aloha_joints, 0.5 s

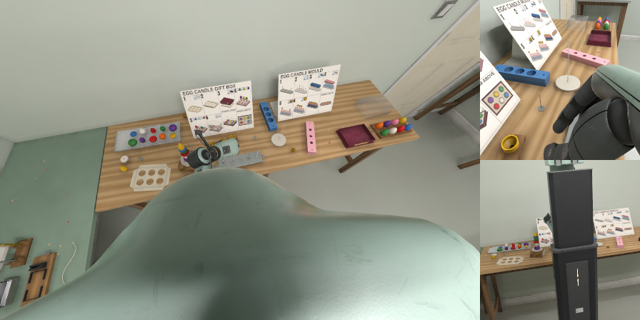R joints -13 -6 121 -44 -90 105, 539 -55 997, 58 -1 -82, -1 -100 1, 7, tips 19 38 149, 21 75 150, 8 53 90, -14 48 79. Torso joints 755. Base. Camera 90 -15 1714, 43 -10 -90, -23 -97 0
[-0.226, -0.104, 2.116, -0.774, -1.572, 1.839, 0.06, 0.019, 0.038, 0.149, 0.021, 0.075, 0.150, 0.008, 0.053, 0.090, -0.014, 0.048, 0.079, 0.755, 0.000, 0.000, 0.000]

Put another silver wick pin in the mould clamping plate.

[-0.350, 0.049, 2.085, -0.697, -1.577, 1.660, 0.06, 0.019, 0.038, 0.149, 0.021, 0.074, 0.150, 0.008, 0.053, 0.089, -0.014, 0.048, 0.080, 0.755, 0.000, 0.000, 0.000]
